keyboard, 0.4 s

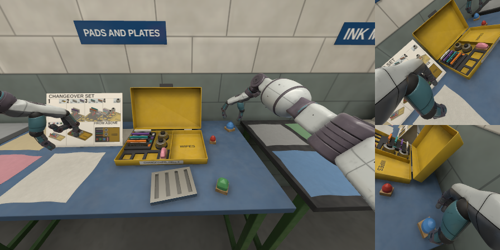R 290 352 751, 0 100 1, -84 -1 54, 67, tips 21 14 153, 30 102 154, 6 102 155. L -469 276 395, 0 100 1, -35 1 -94, 39, tips 21 -17 153, 21 -99 155, 8 -54 93. Base. Camera 1302, 0 48 88, 100 0 0

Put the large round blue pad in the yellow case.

R> d1 f13 w1
